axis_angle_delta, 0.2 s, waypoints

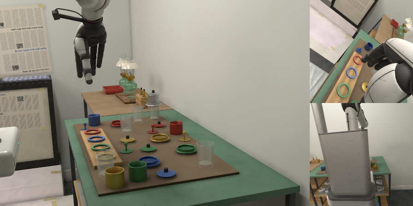R 432 83 1102, -1 1 -100, -3 100 1, 136, tips 21 -16 175, 30 149 177, 6 149 178, -18 150 173, -40 147 146. Base. Camera 308 -1210 1270, 27 94 -21, 96 -28 -3

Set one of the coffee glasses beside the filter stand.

position: 0.0 0.0 0.0; rotation: 0.75 0.47 -0.47 0.1; thumb: 0.0 0.0 0.0; index: 0.0 0.0 0.0; middle: 0.0 0.0 0.0; ring: 0.0 0.0 0.0; little: 0.0 0.0 0.0
base: 0.2 6.0 -0.1
